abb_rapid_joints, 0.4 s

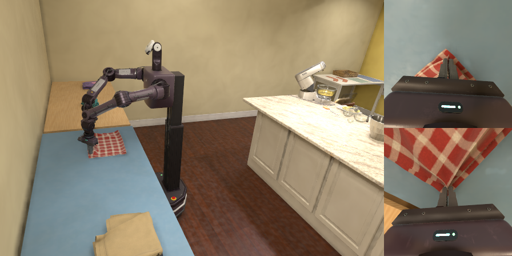R joints 90 15 -126 66 -56 14 13, 566 -131 837, 0 0 -100, 74 67 0, 3. L joints 90 21 -125 65 -56 14 1, 577 187 837, 0 -1 -100, 68 -73 1, 2. Torso joints 780. Base. Camera 615 1943 1846, -38 -82 -42, -92 38 8
T_ROB_R: MoveAbsJ [90.1,15.0,-125.9,66.4,-56.1,13.5,13.4], vmax, fine, tool0;
T_ROB_R: g_MoveTo 2.6;
T_ROB_L: MoveAbsJ [89.6,21.1,-125.3,65.1,-56.4,13.8,1.1], vmax, fine, tool0;
T_ROB_L: g_MoveTo 2.2;
Set_torso [780.1];
Set_base [0.0,0.0,0.0];

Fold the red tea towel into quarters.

T_ROB_R: MoveAbsJ [88.3,13.9,-126.5,63.7,-55.2,13.6,12.5], vmax, fine, tool0;
T_ROB_R: g_MoveTo 4.9;
T_ROB_L: MoveAbsJ [87.8,20.0,-125.7,62.8,-55.4,13.6,0.5], vmax, fine, tool0;
T_ROB_L: g_MoveTo 0.0;
